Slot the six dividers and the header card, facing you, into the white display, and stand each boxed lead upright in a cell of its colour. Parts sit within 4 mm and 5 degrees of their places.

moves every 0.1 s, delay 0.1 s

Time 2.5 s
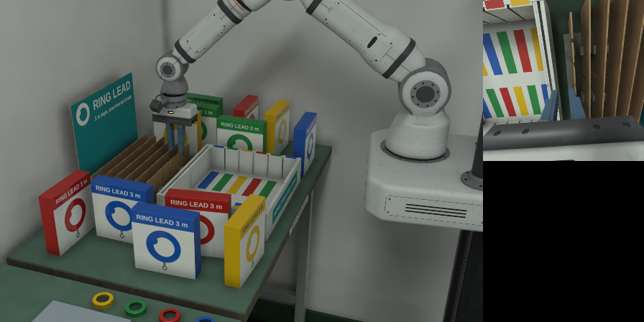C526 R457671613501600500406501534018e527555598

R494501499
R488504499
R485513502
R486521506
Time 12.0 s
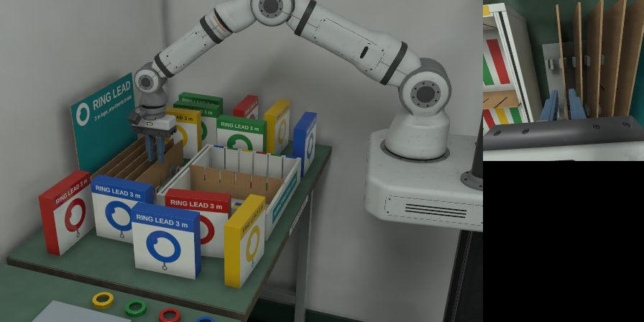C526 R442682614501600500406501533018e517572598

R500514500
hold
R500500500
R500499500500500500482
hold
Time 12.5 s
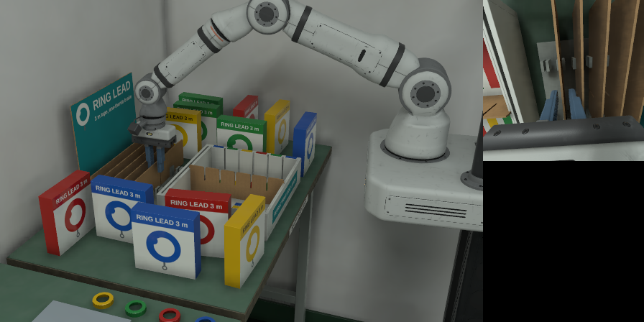C526 R442686614501600500406501533018e516574599

R500500500
hold
hold
hold
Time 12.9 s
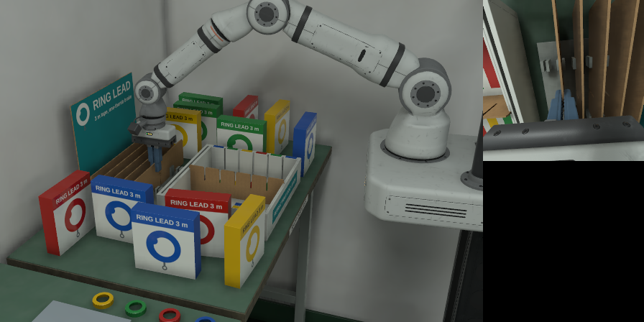C526 R442686614501600500406501533002e516574599

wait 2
R500493500
R500485500
R500470500
R502460499
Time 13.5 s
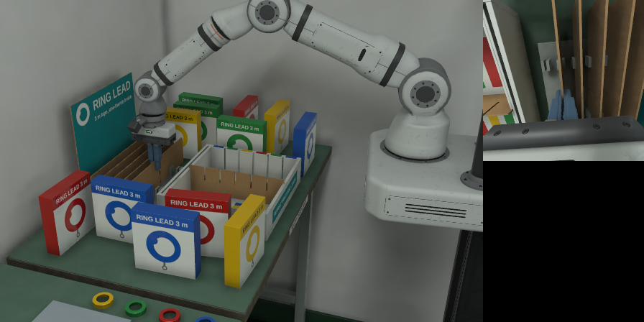C526 R442683614501600500406501533002e516573599

R510456497
R523461493
R540470489
R554480484
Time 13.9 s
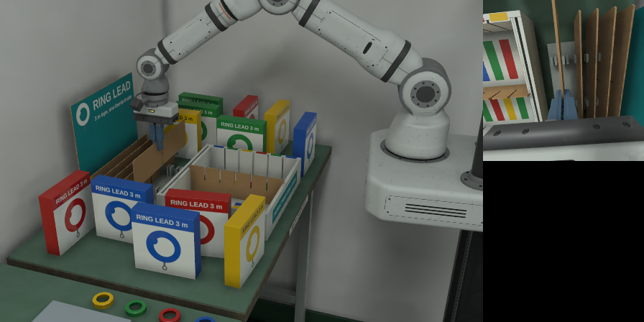C526 R447666612500600500406500533002e526556596

R563490481501500499500
R566495480
R568499481501500499500
R569499481
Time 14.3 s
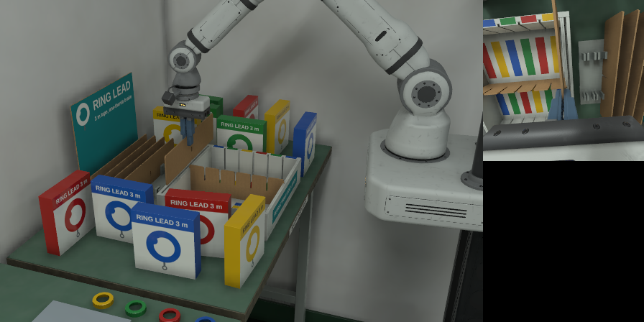C526 R469662604500600501406500533002e537542592

R568500480
R567502480501500499500
R565505481
R561507483
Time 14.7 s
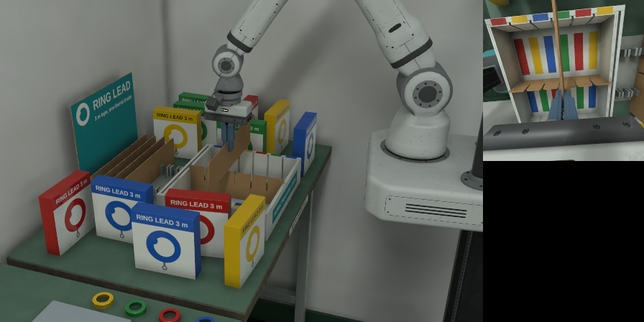C526 R499663594501600502406500533002e554529586

R546506487
R530505491
R514503495
hold
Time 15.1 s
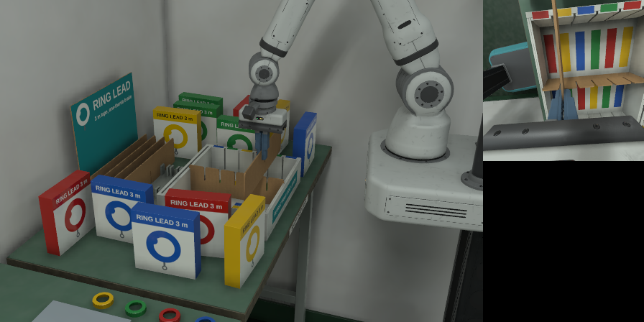C526 R515665588501600503406500533002e559526584

hold
R499499501
hold
R500501500
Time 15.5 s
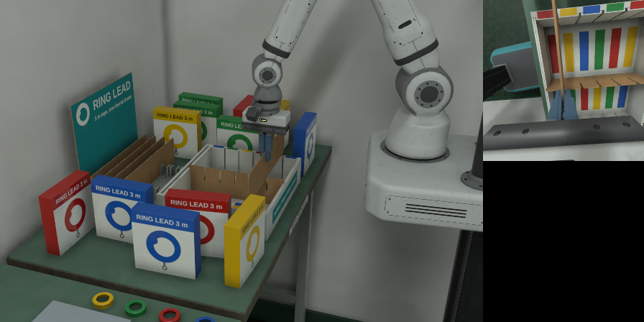C526 R516665588501600502406501533002e559525584

R500503500
R500505501
R500505501
R500505501
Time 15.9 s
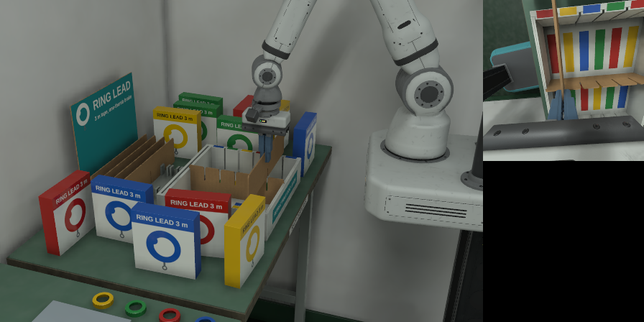C526 R516666588501600502406500533002e558526584

R500505500
R500505500
R500505499
R500505499
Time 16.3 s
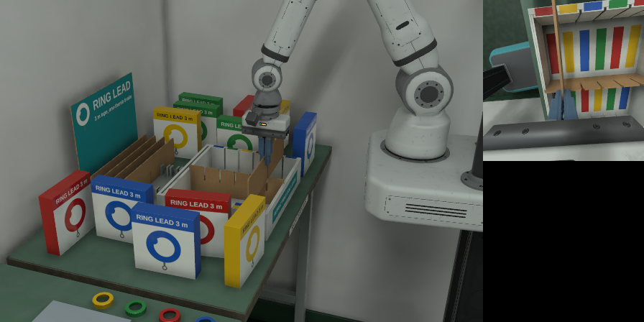C526 R516668588501600502406501533002e556527584

R500505499
R500505500
R500505500
hold
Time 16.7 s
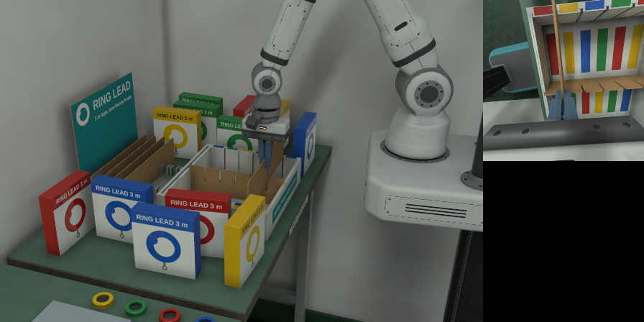C526 R516671588501600502406501533002e554528584

R500502500
hold
hold
hold
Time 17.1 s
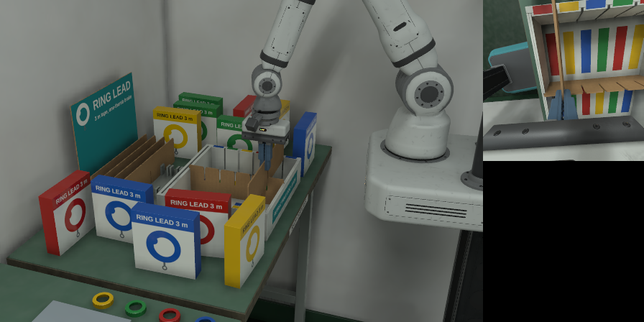C526 R516672588501600502406501533002e553529584

R500505500
R500511501499500500500
R500521501498500501500
R500526501
R500527500
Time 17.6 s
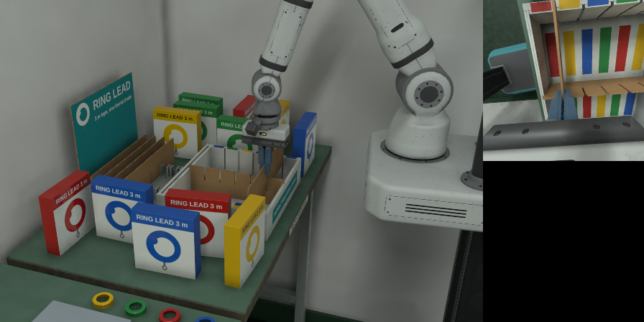C526 R516677588501600501406500533002e547533585

R500522500
R500515500
R500509500500500500516
R500504500
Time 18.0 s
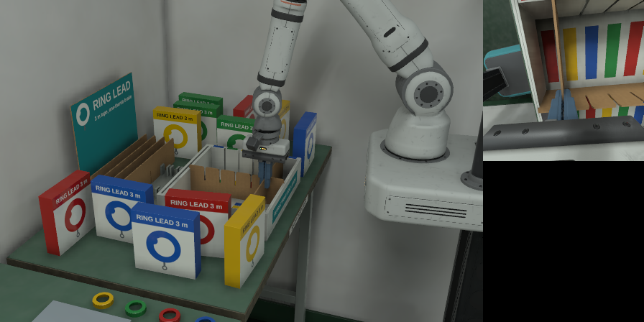C526 R516685588500600500406500533002e541538586

hold
hold
hold
hold
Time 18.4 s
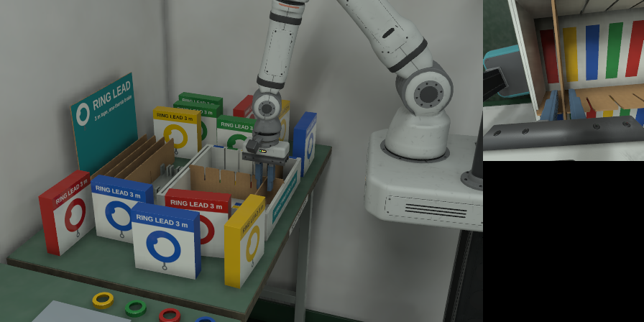C526 R516686588500600501406500533018e541538586

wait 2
R500494500
R500486500
R500473500
R499464500
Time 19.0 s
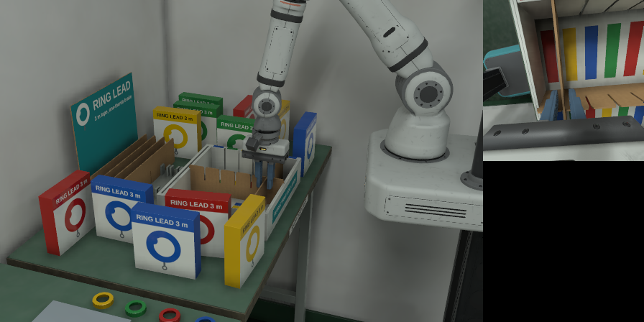C526 R516683588500600501406500533018e545535585

R491463503
R480469507
R464481513
R453491516
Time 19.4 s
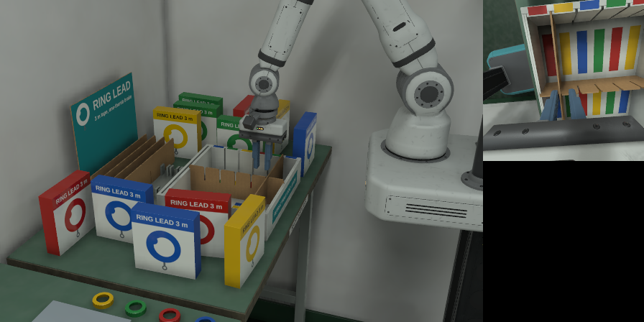C526 R511669590500600501406500533018e553529586

R446498519
R443500520
R443501520
R444503519
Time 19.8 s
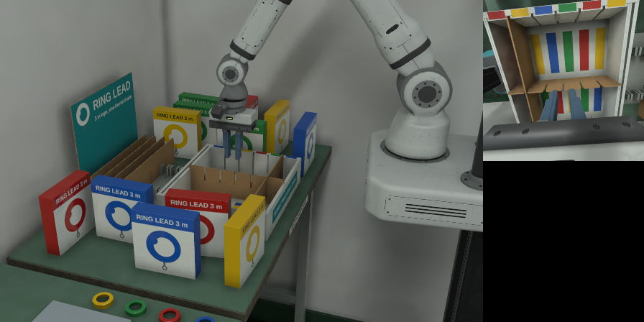C526 R490668599501600500406501533018e543537591

R445504519
R449504517
R461503514
R475502509
